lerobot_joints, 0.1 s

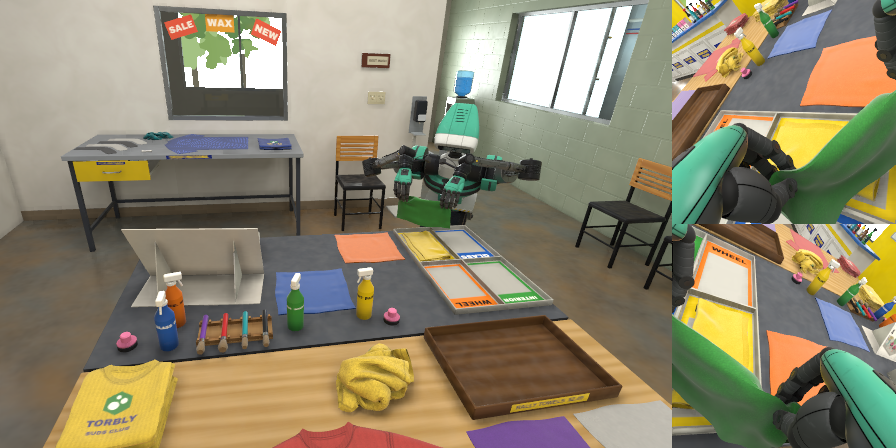R joints 101 44 -59 103 66 -88 46, 598 -131 175, 2 8 -100, 99 14 3, 2, tips 13 43 122, 21 58 126, 5 61 126, -13 52 122, -28 53 109. L joints 130 36 -95 98 82 -71 56, 601 52 176, 1 -7 -100, -99 17 -2, 0, tips 19 -48 121, 25 -60 126, 4 -55 124, -12 -53 122, -28 -54 109. Torso joints 133. Base. Camera 2315 262 806, -84 -36 -41, -41 91 4
{"right_j1.pos": 101.3, "right_j2.pos": 44.1, "right_j3.pos": -59.1, "right_j4.pos": 102.8, "right_j5.pos": 66.3, "right_j6.pos": -88.2, "right_j7.pos": 45.6, "right_grip.pos": 2, "right_thumb_x.pos": 13.0, "right_thumb_y.pos": 42.6, "right_thumb_z.pos": 122.4, "right_index_x.pos": 20.5, "right_index_y.pos": 57.7, "right_index_z.pos": 125.7, "right_middle_x.pos": 5.2, "right_middle_y.pos": 61.1, "right_middle_z.pos": 126.5, "right_ring_x.pos": -13.1, "right_ring_y.pos": 52.1, "right_ring_z.pos": 122.2, "right_little_x.pos": -27.8, "right_little_y.pos": 53.3, "right_little_z.pos": 109.3, "left_j1.pos": 130.5, "left_j2.pos": 36.5, "left_j3.pos": -95.1, "left_j4.pos": 97.6, "left_j5.pos": 82.1, "left_j6.pos": -70.7, "left_j7.pos": 56.3, "left_grip.pos": 0, "left_thumb_x.pos": 19.2, "left_thumb_y.pos": -48.1, "left_thumb_z.pos": 120.9, "left_index_x.pos": 24.8, "left_index_y.pos": -60.3, "left_index_z.pos": 125.9, "left_middle_x.pos": 3.7, "left_middle_y.pos": -54.5, "left_middle_z.pos": 123.5, "left_ring_x.pos": -12.4, "left_ring_y.pos": -52.7, "left_ring_z.pos": 122.0, "left_little_x.pos": -27.8, "left_little_y.pos": -54.4, "left_little_z.pos": 109.4, "t1.pos": 132.9, "forward.pos": 0.0, "left.pos": 0.0, "turn_left.pos": 0.0}

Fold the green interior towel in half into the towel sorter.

{"right_j1.pos": 101.4, "right_j2.pos": 44.0, "right_j3.pos": -59.2, "right_j4.pos": 102.7, "right_j5.pos": 66.2, "right_j6.pos": -88.4, "right_j7.pos": 45.7, "right_grip.pos": 0, "right_thumb_x.pos": 20.9, "right_thumb_y.pos": 78.9, "right_thumb_z.pos": 100.2, "right_index_x.pos": 19.7, "right_index_y.pos": 33.1, "right_index_z.pos": 113.8, "right_middle_x.pos": 5.0, "right_middle_y.pos": 47.1, "right_middle_z.pos": 119.8, "right_ring_x.pos": -13.0, "right_ring_y.pos": 51.5, "right_ring_z.pos": 122.0, "right_little_x.pos": -27.6, "right_little_y.pos": 53.7, "right_little_z.pos": 109.3, "left_j1.pos": 130.5, "left_j2.pos": 36.6, "left_j3.pos": -95.1, "left_j4.pos": 97.6, "left_j5.pos": 82.2, "left_j6.pos": -70.7, "left_j7.pos": 56.2, "left_grip.pos": 0, "left_thumb_x.pos": 21.4, "left_thumb_y.pos": -78.4, "left_thumb_z.pos": 100.7, "left_index_x.pos": 19.5, "left_index_y.pos": -35.3, "left_index_z.pos": 114.5, "left_middle_x.pos": 4.6, "left_middle_y.pos": -46.2, "left_middle_z.pos": 119.6, "left_ring_x.pos": -12.4, "left_ring_y.pos": -53.2, "left_ring_z.pos": 121.6, "left_little_x.pos": -27.7, "left_little_y.pos": -54.8, "left_little_z.pos": 109.4, "t1.pos": 132.9, "forward.pos": -6.0, "left.pos": 53.5, "turn_left.pos": -4.5}
